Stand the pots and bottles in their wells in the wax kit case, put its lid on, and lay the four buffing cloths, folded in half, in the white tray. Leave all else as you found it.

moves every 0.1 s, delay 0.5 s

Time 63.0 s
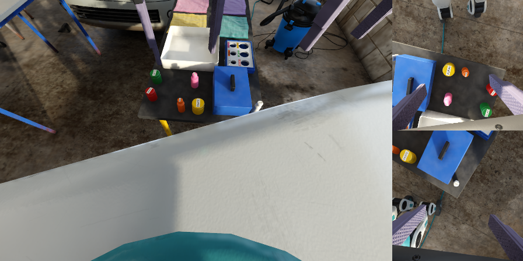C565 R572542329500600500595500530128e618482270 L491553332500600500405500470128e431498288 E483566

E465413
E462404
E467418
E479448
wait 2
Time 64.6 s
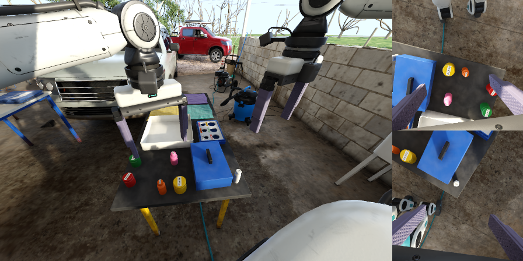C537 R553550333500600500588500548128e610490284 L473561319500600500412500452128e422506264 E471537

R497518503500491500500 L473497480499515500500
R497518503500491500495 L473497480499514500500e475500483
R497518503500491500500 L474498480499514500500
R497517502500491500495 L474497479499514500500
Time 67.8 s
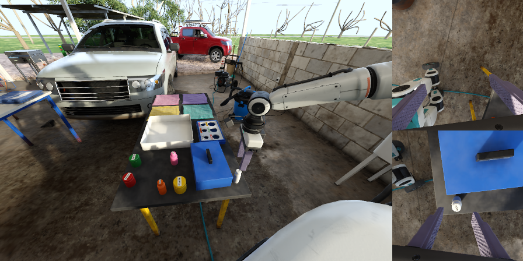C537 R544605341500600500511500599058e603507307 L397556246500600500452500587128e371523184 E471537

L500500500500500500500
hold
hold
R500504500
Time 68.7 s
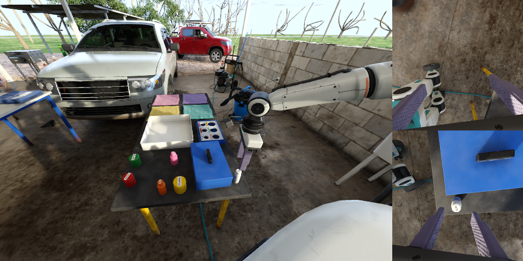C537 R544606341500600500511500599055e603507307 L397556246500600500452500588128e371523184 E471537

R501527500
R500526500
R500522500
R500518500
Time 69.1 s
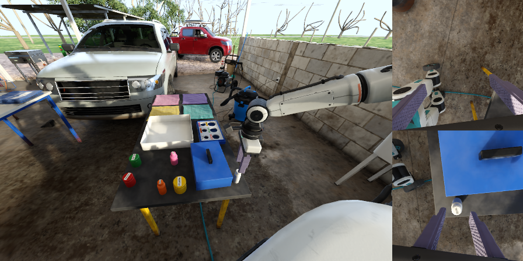C537 R545613341500600500511500599048e602509309 L397556246500600500452500588128e371523184 E471537

R500514500
R500510500
R500505500
R500502500
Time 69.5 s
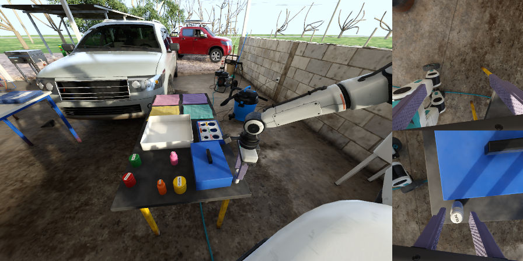C537 R545625341500600499511501599048e598512313 L397556246500600500452500588128e371523184 E471537

hold
hold
R500500500500500500494
hold
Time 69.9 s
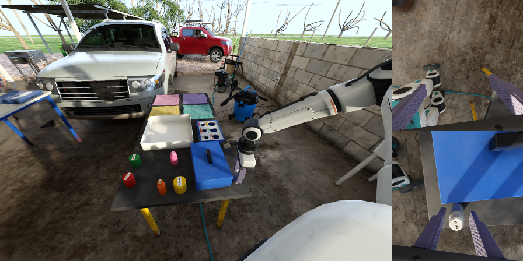C537 R545629340500600500511500599048e597513315 L397556246500600500452500588128e371523184 E471537

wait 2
R500500500500500500494
hold
R500500500500500500494
hold
R500500500500500500494
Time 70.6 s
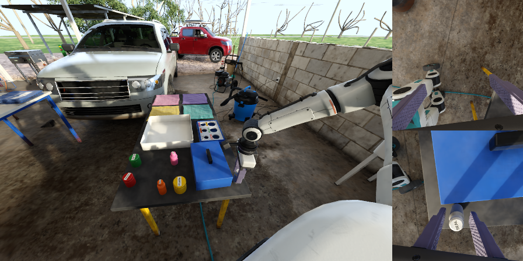C537 R545629341500600500511500599042e596513315 L397556246500600500452500588128e371523184 E471537

hold
R500500500500500500494
hold
hold
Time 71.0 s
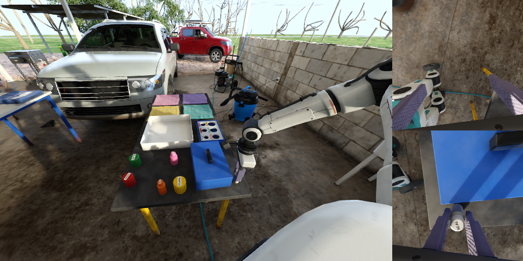C537 R545629341500600500511500599030e596513315 L397556246500600500452500588128e371523184 E471537

hold
R500495500
R500489500
R500483500
R500478500
R500472500
R500468500
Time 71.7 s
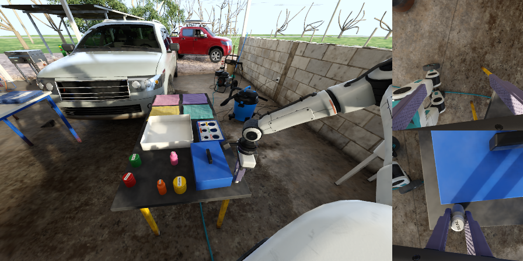C537 R545629341500600500511500599027e597513315 L397556246500600500452500588128e371523184 E471537

R500467500500500499500
R500468499
R500471499
R500476500
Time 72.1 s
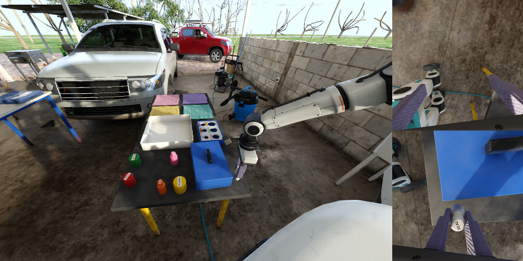C537 R545621341499600500511500599027e601510311 L397556246500600500452500588128e371523184 E471537

R500482501
R500487500
R501493500
hold
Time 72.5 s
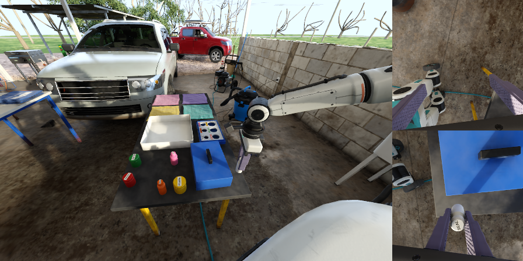C537 R545605340500600500511500599027e605507306 L397557246500600500452500588128e371523184 E471537

hold
hold
B504500500
B514500500
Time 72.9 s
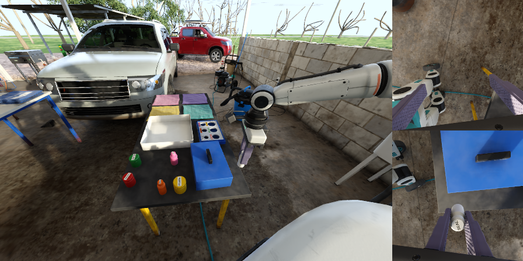C537 R545599341500600500511500599027e606506304 L397557246500600500452500588128e371523184 E471537

B529500500
B543500500
B553500500
B557500500
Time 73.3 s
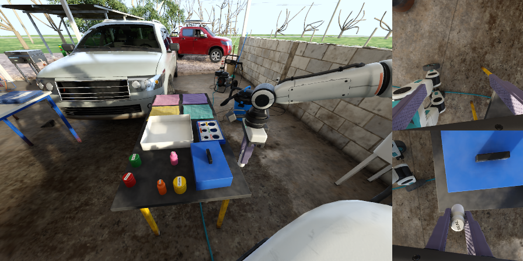C537 R545599341500600500511500599027e606506304 L397556246500600500452500588128e371523184 E471537

B557500501
B552500501
B544500500
B532500500
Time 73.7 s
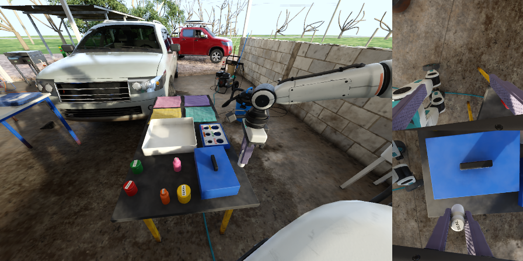C537 R545599341500600500511500599027e606506304 L397556246500600500452500588128e371523184 E471537

B517500500
hold
hold
R500499499
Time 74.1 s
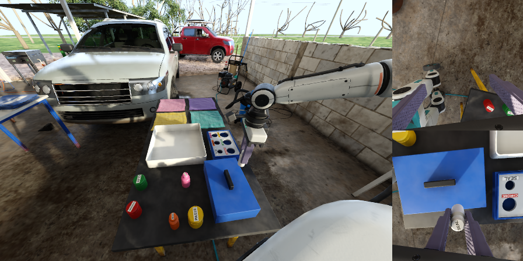C537 R545599340500600500511500599027e607506302 L397557246500600500452500588128e373523182 E471537

hold
hold
hold
hold
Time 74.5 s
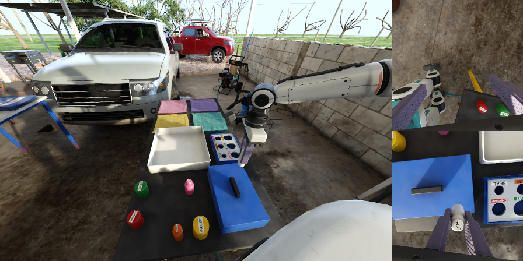C537 R545599341500600500511500599027e606506304 L397556246500600500452500588128e371523184 E471537

R499500502500502500500
R499501504500505500500
R498501506500508500500
R498501508500510500500
R497501510500513500500
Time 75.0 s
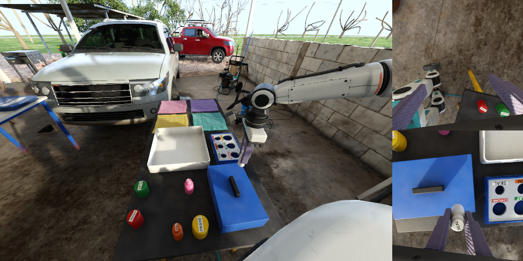C537 R545599341500600500511500599027e606506304 L397556246500600500452500588128e371523184 E471537

R496501512500515500500
R496501512501515500500
R497502512501515500500
R497502512500515501500
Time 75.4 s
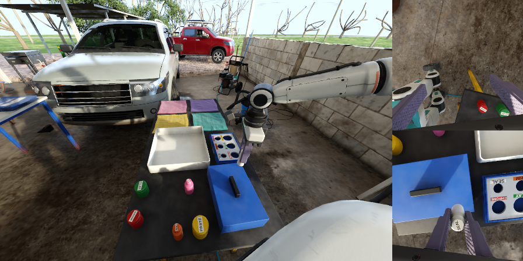C537 R544599343500600500520500598027e603505306 L397556246500600500452500588128e371523184 E471537

R496501513500515501500
R496501513500515500500
R497502512500515500500
R497502512501516500500
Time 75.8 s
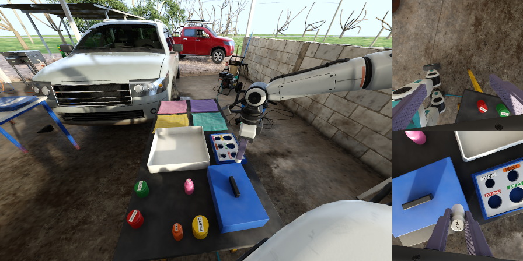C537 R543600348500600500541500591027e599503308 L397556246500600500452500588128e371523184 E471537

R497501512501516500500
R496501512500515500500
R496502512500515500500
R497502513500515500500
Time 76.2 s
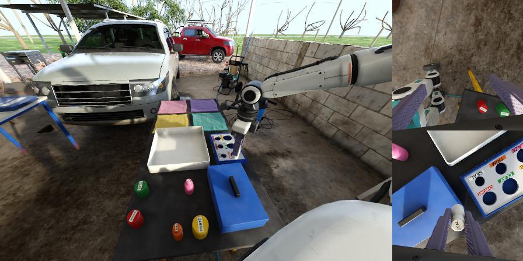C537 R541601353500600500561500579027e594501311 L397556246500600500452500588128e371523184 E471537

R497501512500515500500
R496501512500515500500
R496502512501515500500
R497503513501515500500
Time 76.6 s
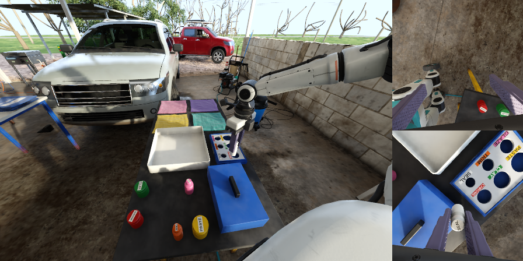C537 R540601358500600500578500563027e590501314 L397556246500600500452500588128e371523184 E471537

R497505514500516501500
R496515515500516500500
R495524517500514500500
R495527515501511500500
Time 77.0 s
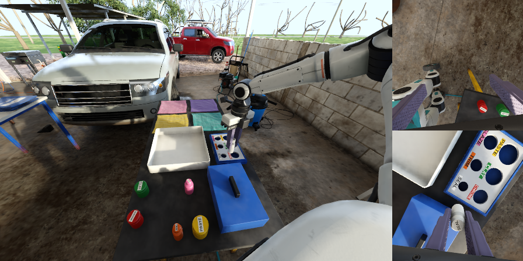C537 R538602364500600500590500543027e585500317 L397556246500600500452500588128e371523184 E471537

R497526510501508500500
R498522505
R499516502
R500508501
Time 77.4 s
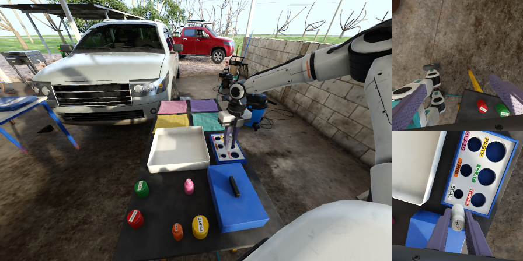C537 R537607370500600500598500520027e578504321 L397556246500600500452500588128e371523184 E471537

hold
R500500500
hold
hold
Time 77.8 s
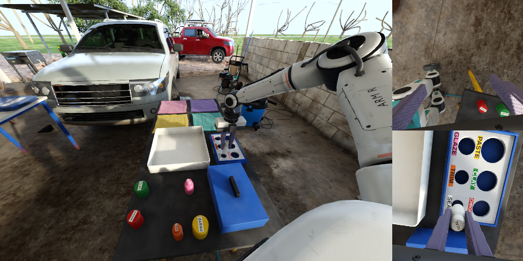C537 R535618374500600500599500510027e574509325 L397556246500600500452500588128e371523184 E471537

R500502500
R500504500
R500506500
R500506500
R500506500
R500505500
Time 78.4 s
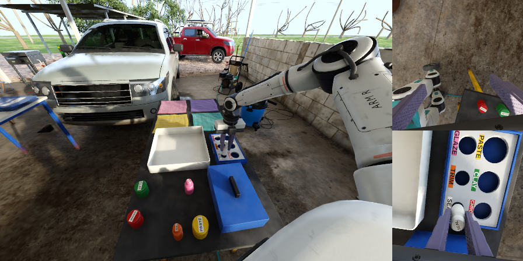C537 R535619374500600501599500511027e574510325 L397556246500600500452500588128e371523184 E471537

R500505500
R500505500
R500506500
R500506500
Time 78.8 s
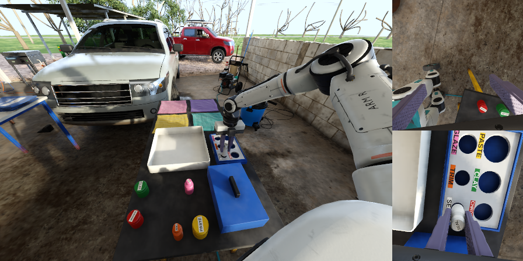C537 R535622374500600500599500511027e573511326 L397556246500600500452500588128e371523184 E471537

R500505500
R500505500
R500506500
R500506500
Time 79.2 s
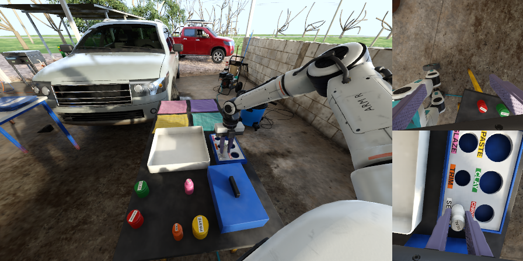C537 R535624374500600500599500511027e573512326 L397556246500600500452500588128e371523184 E471537

R500505500
R500505500
R500500500
hold
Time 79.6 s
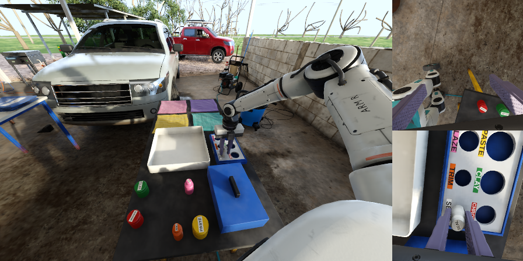C537 R535627374500600500599500511027e572514327 L397556246500600500452500588128e371523184 E471537

hold
hold
hold
hold
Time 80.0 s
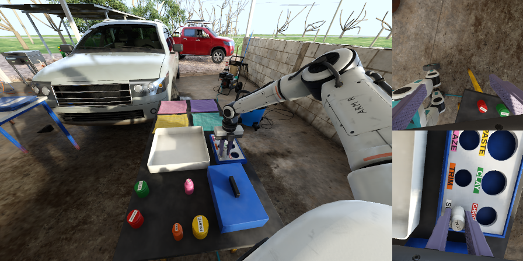C537 R535628374500600501599500511027e572514327 L397557246500600500452500588128e371523184 E471537

R500500500500500500519
hold
hold
hold
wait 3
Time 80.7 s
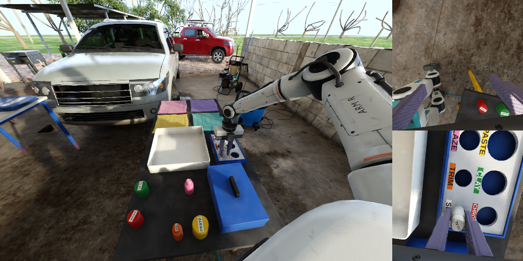C537 R535628374500600501599500511027e572514327 L397556246500600500452500588128e371523184 E471537

hold
R500495500
R500488500
R501481500
R501476500499500500503
R500471499
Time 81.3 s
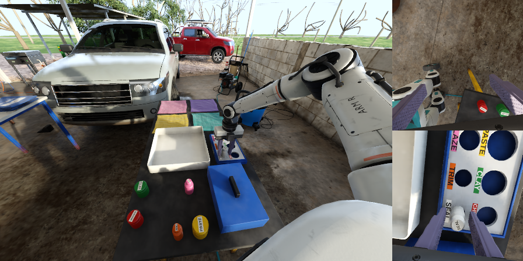C537 R535628374500600501599500511046e572514327 L397556246500600500452500588128e371523184 E471537

R499466498500500500515
R500464496
R501465494500500500516
R501469494
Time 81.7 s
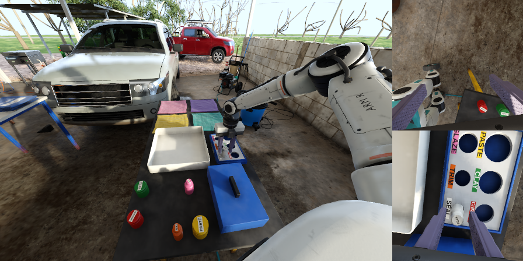C537 R536620374500600500599500511046e574510325 L397556246500600500452500588128e371523184 E471537

R501475495499500500504
R501481497
R500487497
R500493498
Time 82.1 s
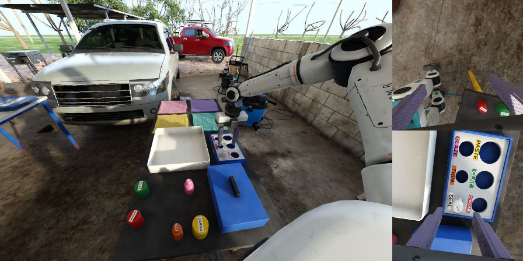C537 R536605373500600501599500511069e579503321 L397557246500600500452500588128e371523184 E471537

hold
hold
hold
hold
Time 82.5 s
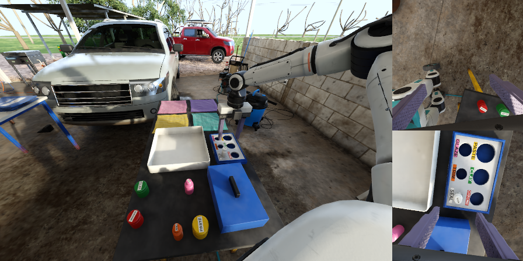C537 R536596371500600500599500511073e581499318 L397556246500600500452500588128e371523184 E471537

R501500500500501500500
R503499500
R507497500501502499500
R511495500501503499500e504494495
R515494500501505499500
R518493500501506499500
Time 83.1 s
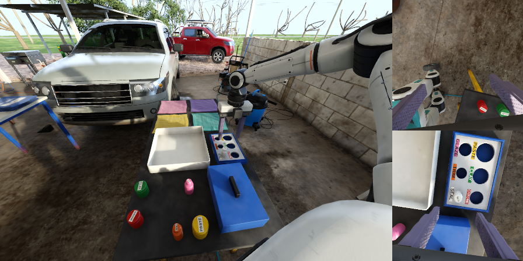C537 R536595371500600500599500511073e581499318 L397556246500600500452500588128e371523184 E471537

R521493499501507499500
R524493498501508499500
R526493496501508500500e516497488
R528494495500509500500
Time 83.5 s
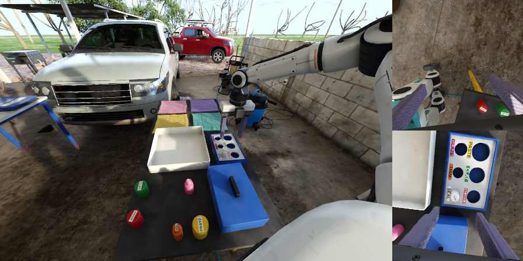C537 R540594371501600501600499507073e583497316 L397557246500600500452500588128e371523184 E471537

R528494493500510500500
R528496490500511500500
R527498487499511500500
R526500486499511501500
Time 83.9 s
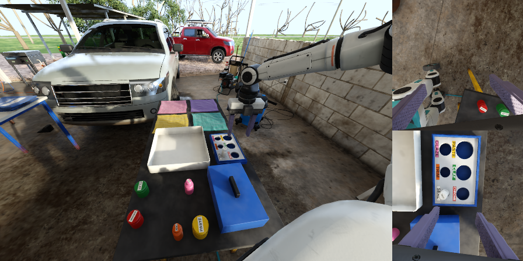C537 R549591370502600502600498495073e591496311 L397557246500600500452500588128e371523184 E471537

R522503484498512502500
R519506481497511502500
R515508480497511503500e520513484
R509511478497510504500e521518485
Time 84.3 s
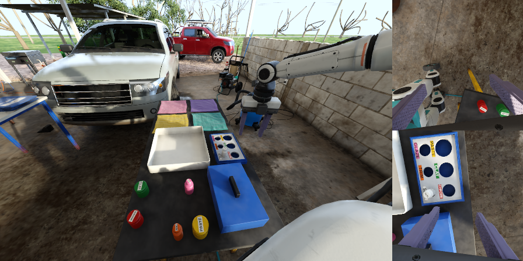C537 R562588366501600503598499480073e600497304 L397556246500600500452500588128e371523184 E471537

R504513477496509504500e519520487
R498514477495508504500e517522489
R492516478495507505500e515526492
R486516478495505505500e512527495
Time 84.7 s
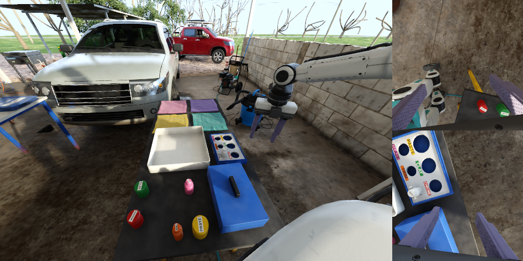C537 R571590359498600500593502463073e610502296 L397556246500600500452500588128e371523184 E471537

R480515478495504505500e509528498
R475514479495502505500e507529500
R471512480496500504500e504529503
R468510481496499504500e500529508
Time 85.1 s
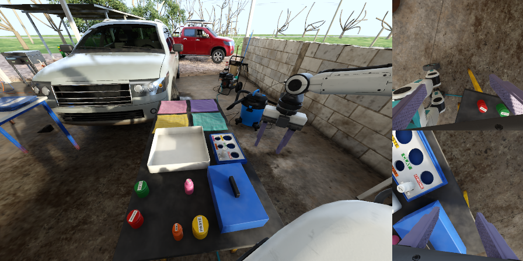C537 R571596349490599495587506451073e618512291 L397556246500600500452500588128e371523184 E471537

R466507481496498504500e497526511
R465504482497497503500e494522513
R465502483499496502500e492520514
R466500484500495501500e490519517
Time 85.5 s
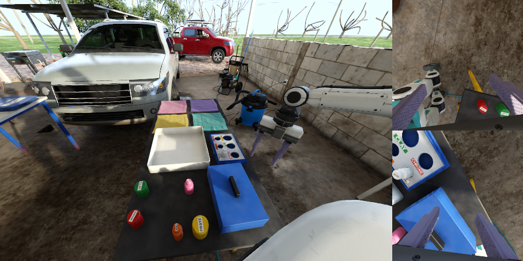C537 R562603340482598488584509446073e621524291 L397557246500600500452500588128e371523184 E471537

R468498485500494500500e488517519
R470496487501493499500e486509519 Le501500500
R472495488503493499500e485504519
R475493489504493498500e484502519
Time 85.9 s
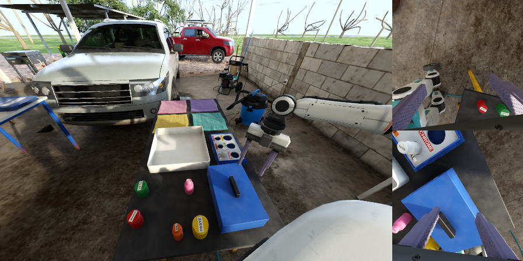C537 R547605331479596483585510449073e619534296 L397556246500600500452500588128e371523184 E471537

R479493490504494497500e485499518
R482493492505494497500e484496517
R485492493506494496500e483493517
R488492494507494496500e484491515
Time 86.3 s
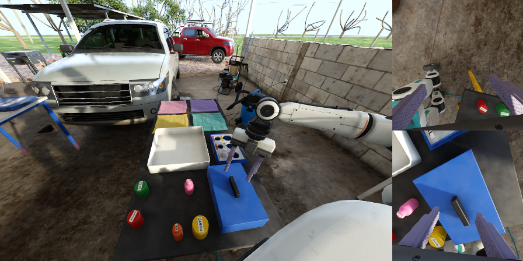C537 R533604325481597482590510457073e612539304 L397557246500600500452500588128e371523184 E471537

R491492496507495496500e486490513
R493493498507496496500e487490512
R495493499506496496500e487488510 Le500500500
R496493499506497496500e490486508
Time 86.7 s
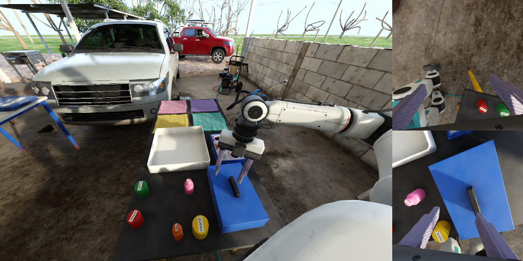C537 R524601321487598488594508467073e605538312 L397557246500600500452500588128e371523184 E471537

R498494500506497497500e489488506
R499494501506497497500e491490505
R500495502506498497500e491491505
R500496501505499497500e493490504
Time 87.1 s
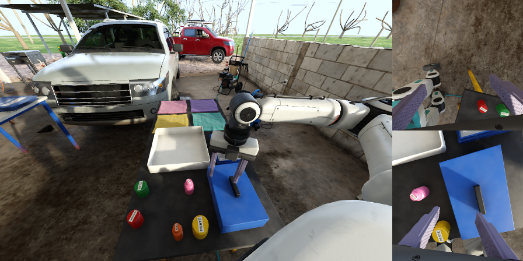C537 R521598319494600498597505474073e599533317 L397557246500600500452500588128e371523184 E471537

R500496501503499498500e496491502
R500497501502499498500e498495502
R501498501502499499500e496497501
Re499499500
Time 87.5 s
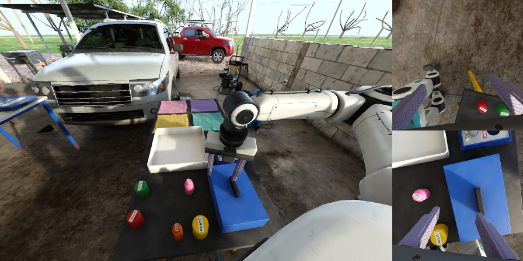C537 R520595320499600508598502479073e595528320 L397556246500600500452500588128e371522184 E471537

R500499500501500500500
hold
hold
hold
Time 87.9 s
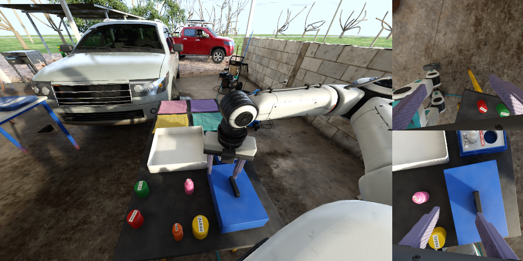C537 R520594320502599513598500480073e593525320 L397556246500600500452500588128e371523184 E471537

R497503496500501500500
R494505491501502500500
R490508486502502499500
R486511482503503499500
